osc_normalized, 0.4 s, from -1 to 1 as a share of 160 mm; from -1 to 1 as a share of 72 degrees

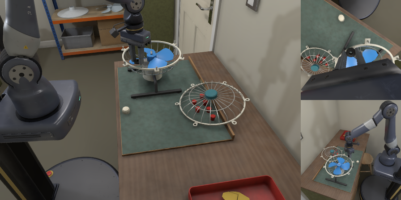R 419 167 1016, 0 0 -100, -80 61 0, 29. Base. Camera 474 -633 1465, -1 77 -64, 100 -2 -4

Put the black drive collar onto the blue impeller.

[0.252, 0.498, 0.127, 0.000, 0.000, 0.000, 1.00, 0.000, 0.000, 0.000]
